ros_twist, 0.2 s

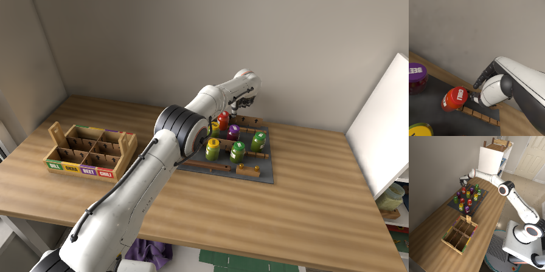R 886 -318 80, 9 0 -100, 99 -11 9, 2, tips 21 50 177, 23 83 178, 9 62 106, -14 57 94, -31 55 85. Base. Camera -43 -206 743, 74 2 -67, 9 -99 7

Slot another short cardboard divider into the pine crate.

twist: {linear: {x: 0.001, y: -0.001, z: -0.042}, angular: {x: 0.00, y: 0.00, z: 0.00}}
gripper: {position: 0.001}
thumb: {thumb_x: 0.000, thumb_y: 0.000, thumb_z: 0.000}
index: {index_x: 0.000, index_y: 0.000, index_z: 0.000}
middle: {middle_x: 0.000, middle_y: 0.000, middle_z: 0.000}
ring: {ring_x: 0.000, ring_y: 0.000, ring_z: 0.000}
little: {little_x: 0.000, little_y: 0.000, little_z: 0.000}
cmd_vel: {linear: {x: 0.000, y: 0.000}, angular: {z: 0.00}}
